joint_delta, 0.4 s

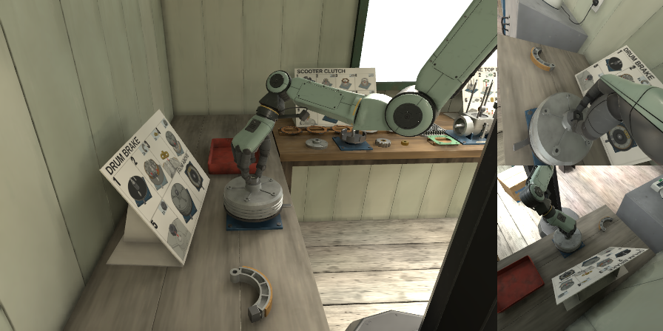R joints 53 17 80 36 -89 -76, 488 -328 133, 0 -1 -100, 90 43 0, 10, tips 19 36 148, 22 76 150, 8 54 75, -14 52 68. Torso joints 796. Camera 729 440 575, -25 -85 -45, -96 29 0

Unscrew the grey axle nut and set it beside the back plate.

R475637284479337144490t503522493i504476491m500500501r500500500
